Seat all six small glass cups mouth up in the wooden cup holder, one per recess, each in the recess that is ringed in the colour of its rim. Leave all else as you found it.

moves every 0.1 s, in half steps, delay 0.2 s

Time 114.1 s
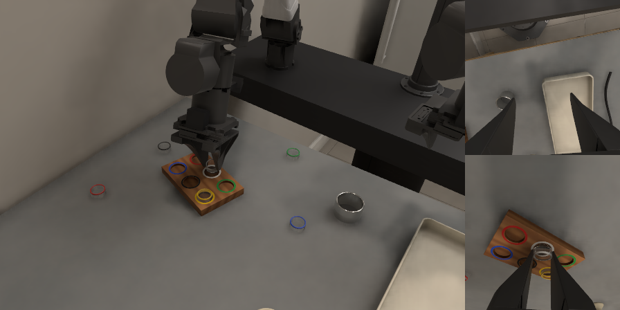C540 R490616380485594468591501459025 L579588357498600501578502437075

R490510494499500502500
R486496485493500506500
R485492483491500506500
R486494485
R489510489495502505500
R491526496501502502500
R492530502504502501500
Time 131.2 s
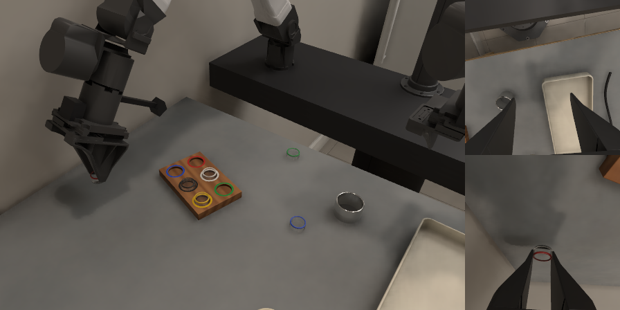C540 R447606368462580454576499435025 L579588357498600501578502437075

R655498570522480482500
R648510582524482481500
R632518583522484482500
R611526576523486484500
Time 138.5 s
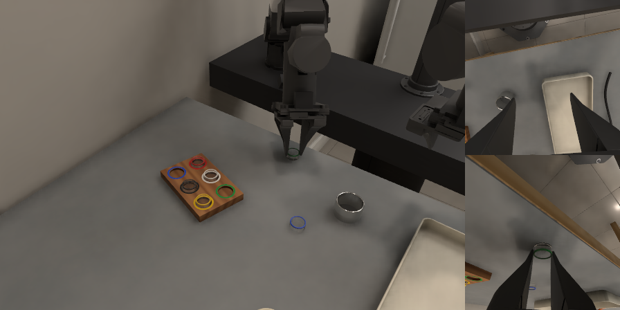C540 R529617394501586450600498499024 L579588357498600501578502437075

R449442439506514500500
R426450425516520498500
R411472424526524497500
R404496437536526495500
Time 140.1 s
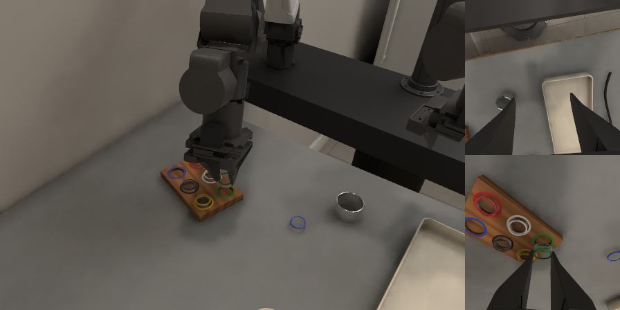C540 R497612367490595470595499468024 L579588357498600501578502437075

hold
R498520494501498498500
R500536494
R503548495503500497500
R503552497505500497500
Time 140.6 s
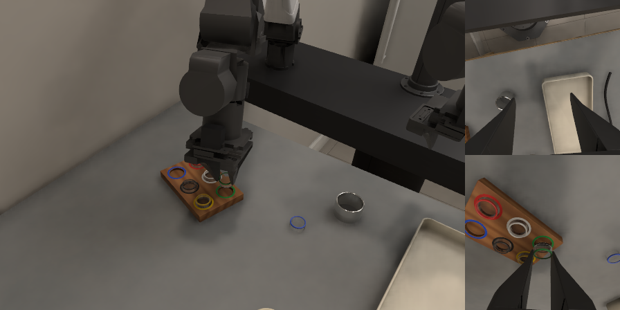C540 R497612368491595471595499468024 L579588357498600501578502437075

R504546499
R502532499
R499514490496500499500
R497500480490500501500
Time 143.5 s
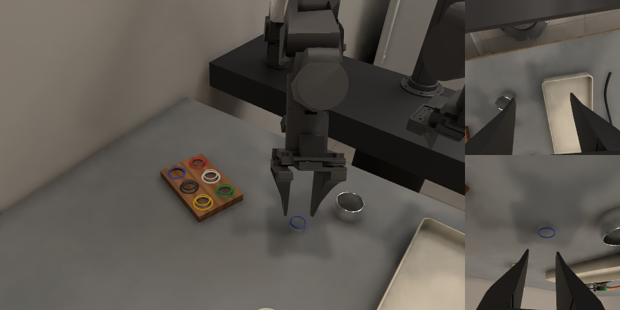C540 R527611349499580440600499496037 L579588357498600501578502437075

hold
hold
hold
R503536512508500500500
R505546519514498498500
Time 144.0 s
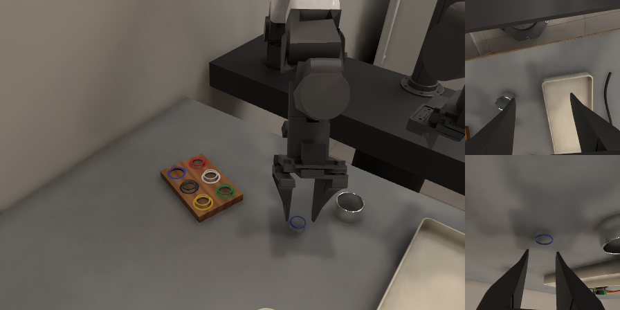C540 R527613349499581441600499496037 L579588357498600501578502437075

R506556523516498498500
R506556523516498498500
R505544519
R506532515
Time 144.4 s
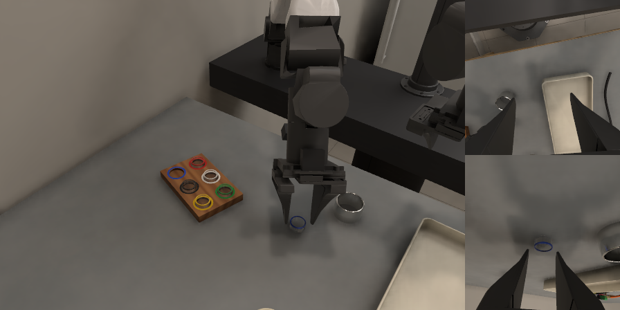C540 R527617350499583444600499496037 L579588357498600501578502437075

hold
hold
R503512505504500499485
R502502499500500500500
R501494496498500501500
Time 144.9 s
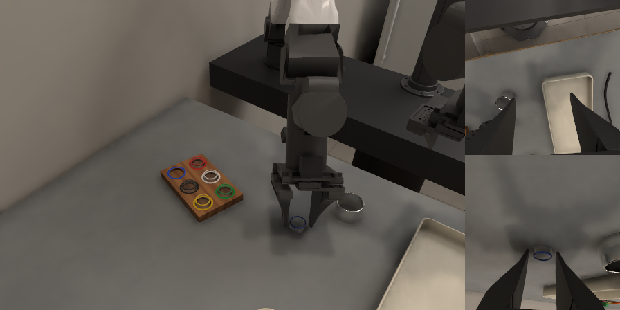C540 R527618351499583445600499497037 L579588357498600501578502437075

R501480489494500500500
R499458482487500499500
R493432475484502500497
R471406479482506501500
R446386485482510501500
R409388502486520502500
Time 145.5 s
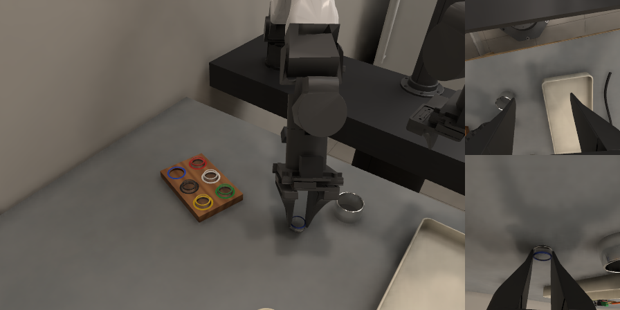C540 R527617350498583444600499496024 L579588357498600501578502437075

R373408520496528499500
R353436539506534498500
R353462560514536496500
R362478579519536495500
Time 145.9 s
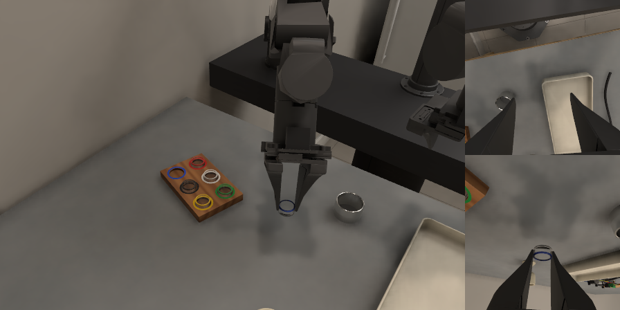C540 R515605350493579439599499486024 L579588357498600501578502437075

R371480589521534494500
R374476592519534493500
R375476591517534493500
R393502587518530491500
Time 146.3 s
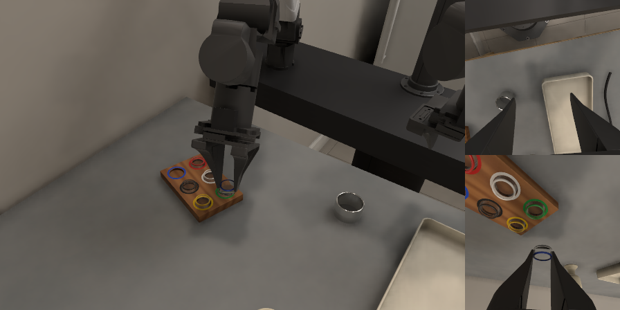C540 R493605360483585450594499467024 L579588357498600501578502437075

R416530581522524488500
R447540564521516486500
R471542545519510487500
R491542529517504487500
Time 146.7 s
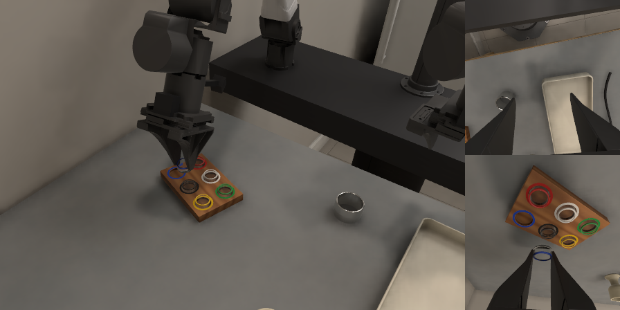C540 R476606373477589460587500450024 L579588357498600501578502437075

R503532518
R504518507
R502510499
R499508498503498495500
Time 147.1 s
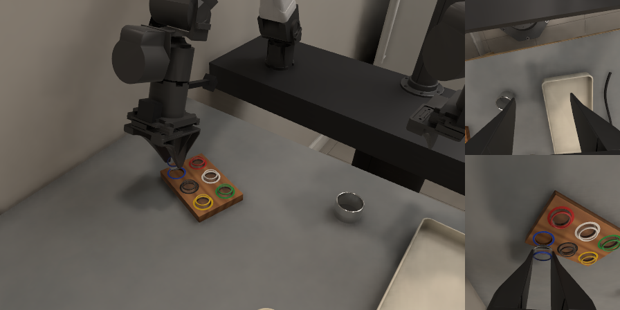C540 R474612378480593468585500447024 L579588357498600501578502437075

hold
hold
R499506498
R499508498
R498520501504500499500
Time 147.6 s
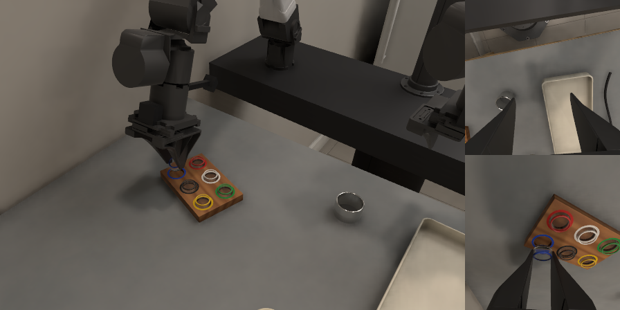C540 R474612378480593469585500447024 L579588357498600501578502437075

R496534501506500500500
R497546505508500500500
R498552507510500497500
R495544505
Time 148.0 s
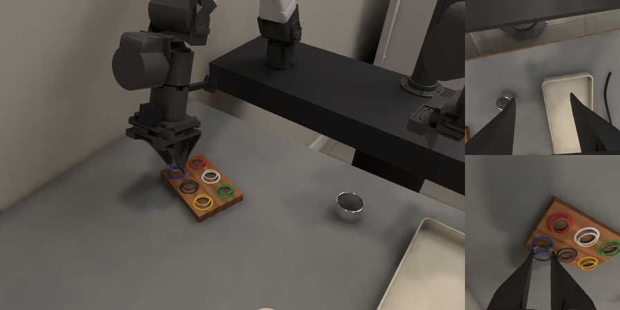C540 R475614378481594471585500447024 L579588357498600501578502437075

R494530502
R490514494499500504500
R486498485494500508500
R485494483
R486496485
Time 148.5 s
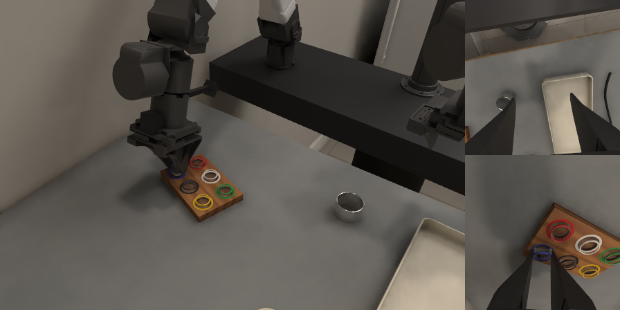C540 R475616379482594472585501447024 L579588357498600501578502437075

R490514492499502504500
R496530501504502501500
R497534503
hold
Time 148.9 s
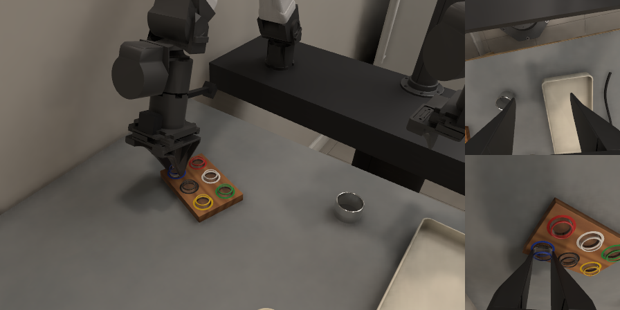C540 R474616377480593470585501447024 L579588357498600501578502437075

hold
R498506499501500502513
R497484495495500503500
R498464492491500506500
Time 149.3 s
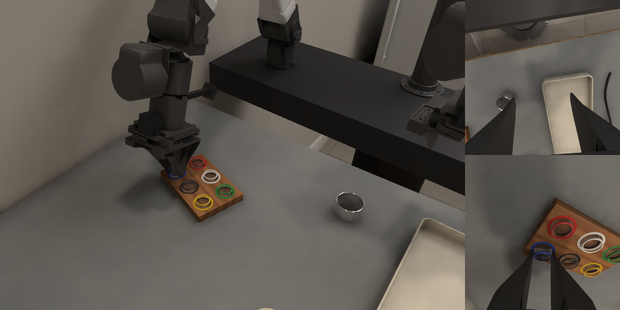C540 R474616377480593470585501447029 L579588357498600501578502437075

R503448495
R522434511495498503500
R547424529500496500500
R573402540499490498500
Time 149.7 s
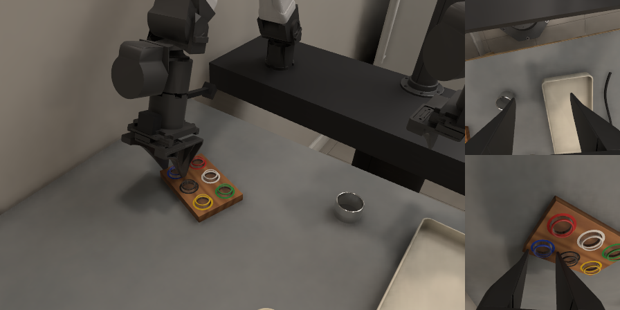C540 R474613376479592468585501447037 L579588357498600501578502437075

R593388547499486498500
R601396552501484496500
R596414555505486495500
R580450553508490492500
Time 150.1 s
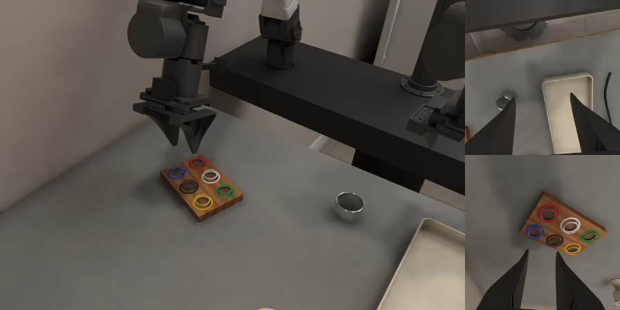C540 R483598379480591463588500453037 L579588357498600501578502437075

R563490551514492490500
R545526546521496486500
R533546537524498487500
R523542525520500489500
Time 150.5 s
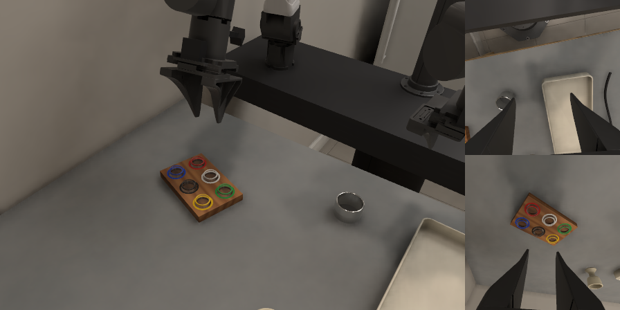C540 R491591384483591463590500457037 L579588357498600501578502437075

hold
hold
R516522514
hold
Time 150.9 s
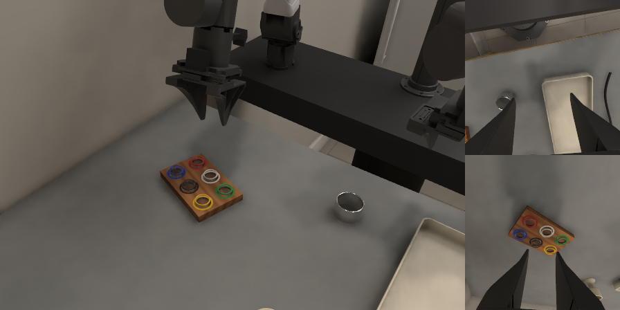C540 R492595385485594468591500458037 L579588357498600501578502437075

hold
hold
hold
hold
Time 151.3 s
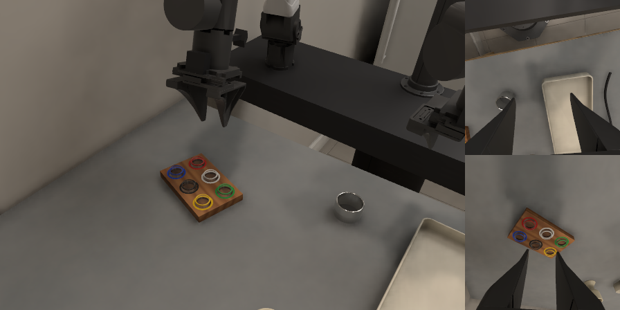C540 R492595385485594468590500457037 L579588357498600501578502437075

hold
hold
hold
hold
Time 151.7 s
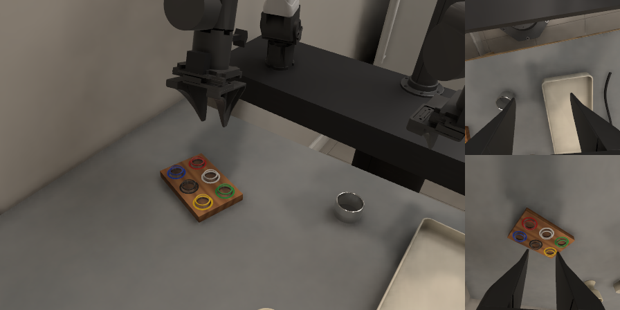C540 R492595385485594468590500457037 L579588357498600501578502437075

done
